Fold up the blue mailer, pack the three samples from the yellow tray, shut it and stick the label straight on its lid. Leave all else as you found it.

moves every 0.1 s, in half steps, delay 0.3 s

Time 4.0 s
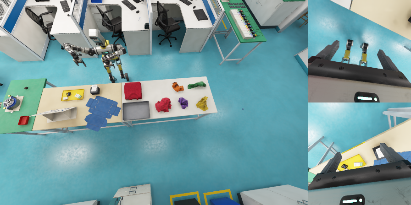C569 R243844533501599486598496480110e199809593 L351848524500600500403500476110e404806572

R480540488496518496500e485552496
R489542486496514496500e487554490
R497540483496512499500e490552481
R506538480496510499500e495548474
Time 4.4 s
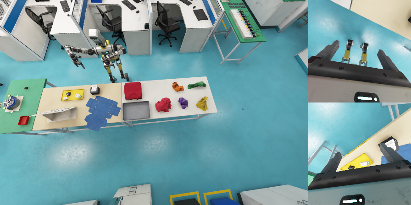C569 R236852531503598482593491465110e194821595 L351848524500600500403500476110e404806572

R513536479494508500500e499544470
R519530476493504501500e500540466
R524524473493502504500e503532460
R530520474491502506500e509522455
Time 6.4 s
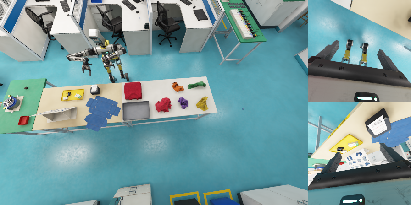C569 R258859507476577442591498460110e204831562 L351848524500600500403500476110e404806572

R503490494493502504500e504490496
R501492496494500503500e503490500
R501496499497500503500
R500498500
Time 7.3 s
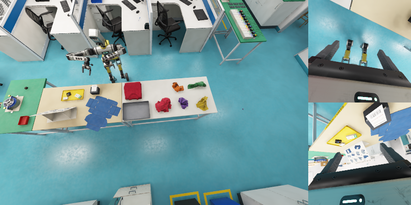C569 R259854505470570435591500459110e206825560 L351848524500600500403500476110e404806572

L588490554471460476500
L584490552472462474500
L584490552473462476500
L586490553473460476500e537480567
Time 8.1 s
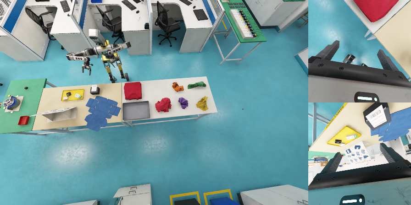C569 R259854505470570435591500459110e206825560 L383845543538589474429510430110e422798596

L584488558472462474500
L578488555476464476500
L546492533486476486500
L515496510
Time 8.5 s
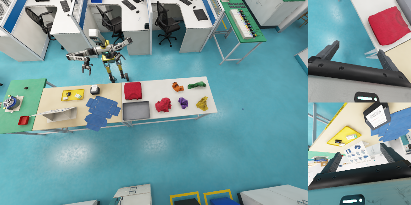C569 R259854505470570435591500459110e206825560 L401843556562573471454503411110e428795611

hold
hold
hold
B501500504
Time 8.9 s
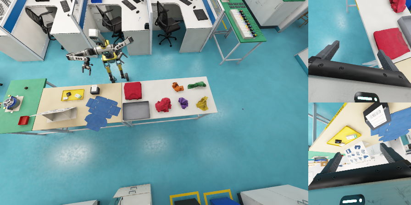C569 R259854505470570435591500459110e206825560 L408841560569567473464500407110e430797614

B503500510
B505500517
B507500524
R501500499 B508500532
B510501538
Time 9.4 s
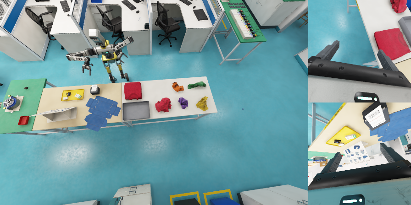C569 R260854504471570434592500460110e207825558 L408841561569567474465500406110e430796615

L501500501 B512501544
B514500550
B515500556
R500500500 B516501561
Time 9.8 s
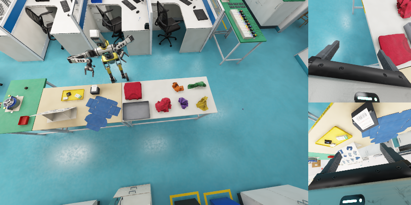C569 R276854494479570431596500471110e219825540 L417841567572567482476500403110e432797625

R503500500500498500500 B517502566
L501502501 B519501570
B520501573
R500500500 L500500500 B521501576
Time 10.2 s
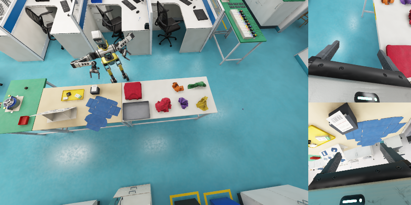C569 R298854484489570429599500485110e233825522 L426841578574567493491500400110e433797636

B521502579
B521502581
B522502581
B522502582
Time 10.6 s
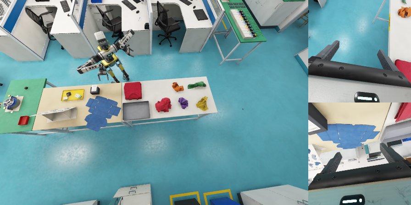C569 R334854476506570429600500509110e261825498 L438842596573567510513500401110e431797654

B522502582
B522501582
B521501580
B521502578
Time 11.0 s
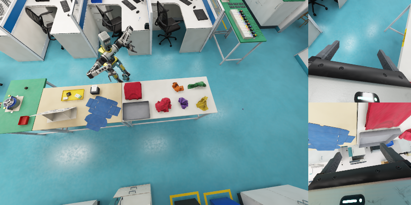C569 R375854476524570432594500533110e299825480 L445842618569567528537500407110e425797673

B520502575
B519501572
B518501569
B518501565
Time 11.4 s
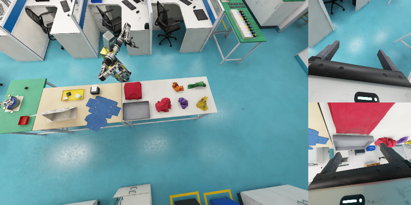C569 R414854486540570440583500555110e339825471 L447842641560567544559500419110e413797689

B516501560
B515501554
B513500548
R499500499 B511500542
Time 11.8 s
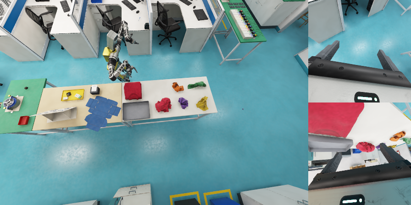C569 R445854503551570450569500572110e375825472 L444842661549567555575500434110e401797701

L501500499 B510500536
B508500530
L501500499 B506500523
R499500499 L499500499501500499500 B504500516
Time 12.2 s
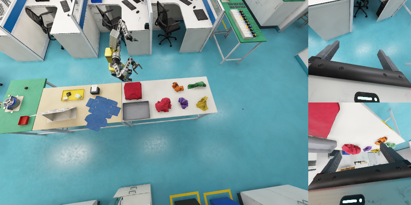C569 R464854518558570458558500582110e400825477 L439842675540567562584500446110e391797707

L499500499 B502500509
R499500499 B501500502
L501498499 B503500499
B507500500
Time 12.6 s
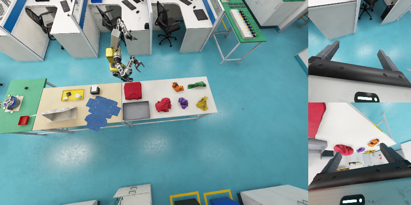C569 R473854527561570463551500586110e412825481 L436842681535567565588500453110e385797709

R503500500500502500500 B511500501
B515500500
R500500500500500500500 B518500500
B522500500
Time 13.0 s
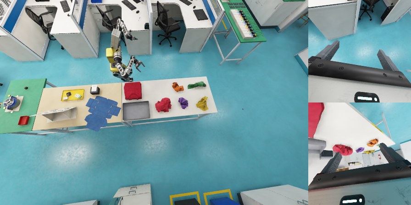C569 R475854527562570463551500586110e415825482 L438841681535567566588500453110e388796710

B525500500
B529500500
B532500500
B535500500
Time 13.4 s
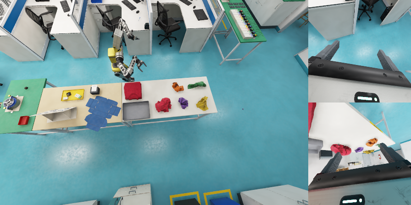C569 R483854528562569463551500586110e424825483 L447841682535567566588500453110e397796711

B539500500
B542500500
B545500500
B548500500
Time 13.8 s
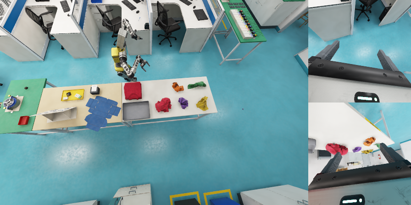C569 R496854530562570463551500586110e435825484 L459841684535567566588500453110e408796712

B551500500
B553500500
B556500501
B558500501
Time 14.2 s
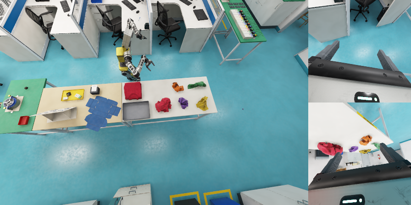C569 R515854532562569463551500586110e455825486 L479841686535567566588500453110e428796715

B561500500
B563500500
B565500500
B566500500
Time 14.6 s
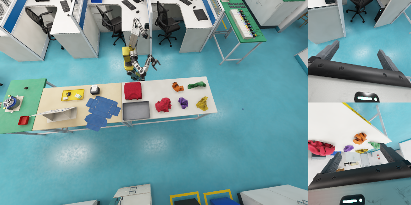C569 R540854536562570463551500586110e479825490 L503841690535567566588500453110e452796718

B568500500
B570500500
B571500500
B572500500
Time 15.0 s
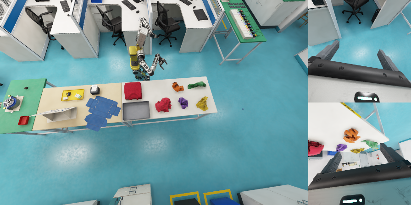C569 R572854540562570463551500586110e515825494 L535841694535567566588500453110e488796722

B573501501
B573501501
B574500500
B575499500
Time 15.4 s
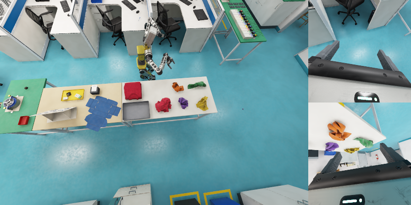C569 R604854544562570463551500586110e547825498 L567841698535567566588500453110e520796726

B575500500
B575500500
B574500500
B574500500
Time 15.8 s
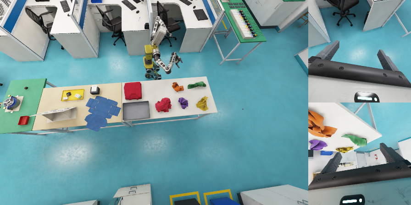C569 R637854548562570463551500586110e580825503 L600841702535567566588500453110e553796731

B574500500
B573500500
B572500501
B571500501
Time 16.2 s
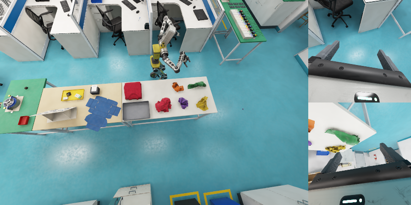C569 R670854552562570463551500586110e613825507 L633841706535567566588500453110e586796735

B569500500
B568500500
B566500500
B565500500
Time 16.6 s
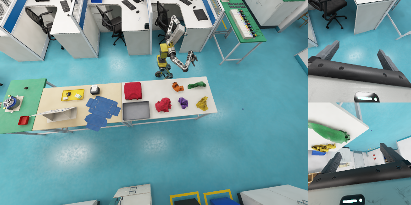C569 R702854557562570463551500586110e645825511 L664842710535567566589500453110e617796739

B563500500
B561500500
B558500500
B555500500
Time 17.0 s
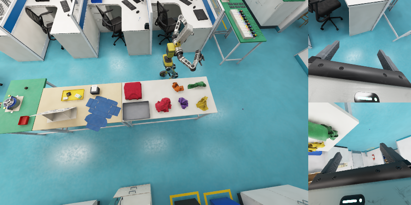C569 R731854560562570463551500586110e673825515 L693842714535567566589500453110e646796743

B553500500
B551500500
B548500500
B544500501
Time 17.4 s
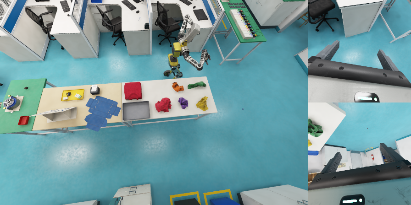C569 R756854564562570463551500586110e698825518 L718842717535567566589500453110e670796746

B541500501
B539500500
B536500500
B532500500
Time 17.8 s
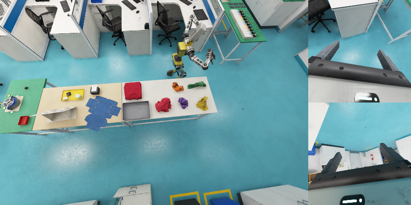C569 R777854566562570463551500586110e718825520 L739842720535567566589500454110e690796748

B528500500
B525500500
B521500500
B518500500
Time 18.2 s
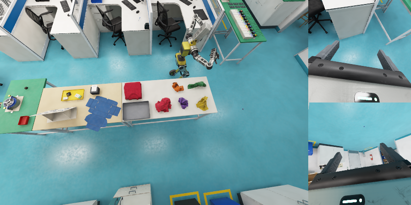C569 R790854568562570463551500586110e730825522 L753842722535567566589500454110e702796750

B514500500
B510500500
B506500500
B503500500
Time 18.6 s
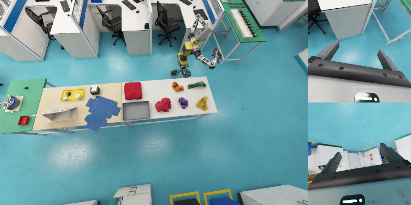C569 R800854569562570463551500586110e739825523 L762842723535567566589500454110e711796751

B503500498
B507500495
B513500491
R503502500 B519500487
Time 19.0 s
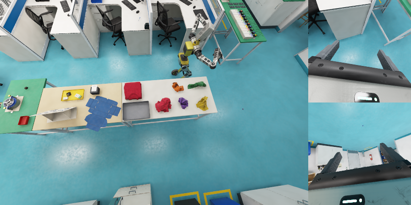C569 R803854570562570463551500586110e743825524 L765842724535567566589500454110e714796752

B525500483
B530499479
B535499475
B540499472
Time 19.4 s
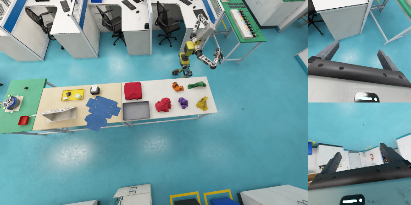C569 R806854568561569462553500585110e745825523 L772841722536567565587500451110e722796752

B545499469
R500500500 B549499465
B553498462
B557498460
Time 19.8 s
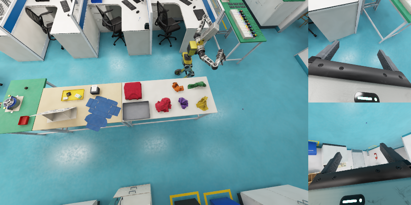C569 R815854560558569457559500581110e751825520 L793841717541567562583500445110e746796750

R500502497 B561497458
B564497455
B566497453
L501500499 B568497452
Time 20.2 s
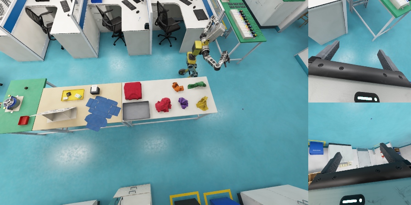C569 R829854548553569451568500573110e760825516 L825841706548567557577500436110e781796745

B570497451
B571497449
B572497449
L499500499 B572496449
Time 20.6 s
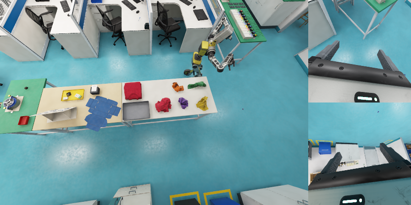C569 R845854528544569443579500561110e773825506 L867842685557567548565500424110e836796727

B572496449
B571497449
B570497450
B569497451
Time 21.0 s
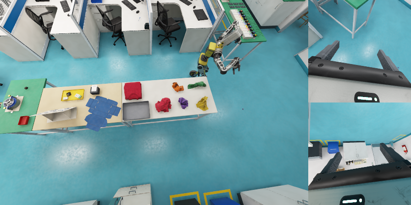C569 R857854506534570437588500548110e782825496 L904842658563567539552500415110e879796704

B567497453
B565497455
B562497456
R500500500 B559498458
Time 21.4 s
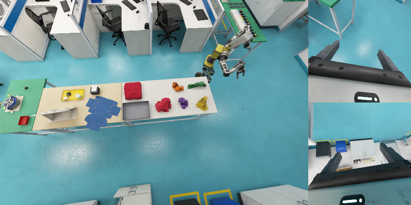C569 R865854486526570433593500536110e788825488 L931842630568567530540500409110e909796683

B555498461
B551498464
B546499467
B542499471
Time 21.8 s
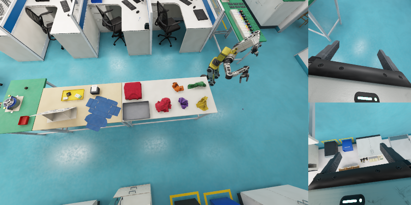C569 R870854465516570430597500523110e794825477 L955842598572567520528500404110e940796654

L500500503 B537499474
B532499477
B526500481
B521500485
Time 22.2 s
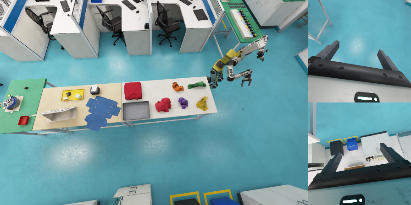C569 R872854447508570429599500512110e799825467 L972842570573567512517500401110e965796625

R501498501 B515500489
L499498501 B510500493
hold
B503500498
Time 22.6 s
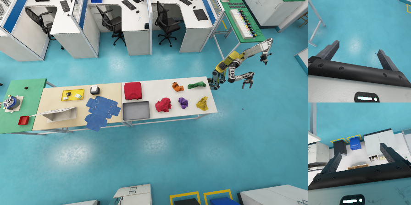C569 R872854439504570428600500506110e800825463 L979842556574567508511500401110e974796613

B507500495
B514500490
B520500486
L501502499 B526500482
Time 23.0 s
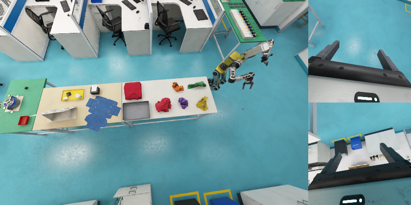C569 R872854437503569428600500505110e800825462 L980841553574567507510500400110e976796610

B531499479
B537499475
B542499471
B546499467
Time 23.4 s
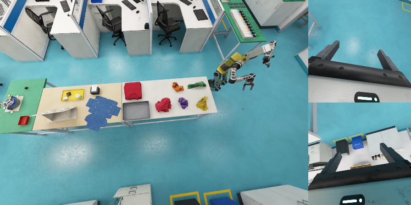C569 R872854430500569428600500500110e801825457 L985841541574567504505500400110e985796596

B550498464
B554498462
R499502499 L500500497 B558498460
B561498457
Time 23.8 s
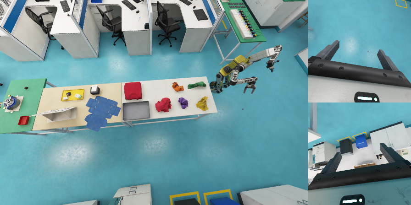C569 R871854417494569428600500492110e802825451 L992842518574567498497500400110e995796576

B564497454
L499500499 B567497453
B569497452
B570497450
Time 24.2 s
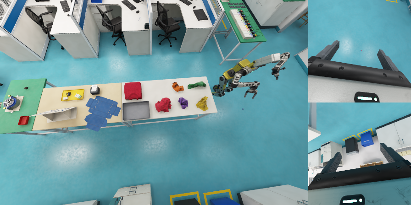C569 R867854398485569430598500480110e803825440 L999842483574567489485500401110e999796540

B571496449
B572496449
B572496449
B572497449
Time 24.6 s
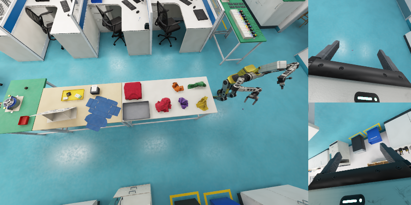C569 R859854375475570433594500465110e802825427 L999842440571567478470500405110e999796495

R499500501 B571497450
B569497451
B568497452
B566497454
